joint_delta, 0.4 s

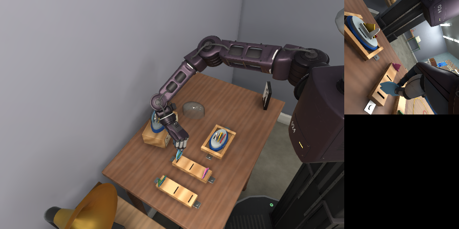R joints 84 39 -117 74 -32 68 41, 463 -125 92, 11 35 -93, -79 60 13, 0, tips 12 32 105, 15 43 106, 5 37 57, -8 34 50, -18 33 46. Torso joints 876. Base. Camera 429 400 901, 6 -66 -75, -100 1 -9

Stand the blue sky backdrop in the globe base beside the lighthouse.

R539669462718437433534501t501506497i501494499m500500501r500500500l500500500 B500500500
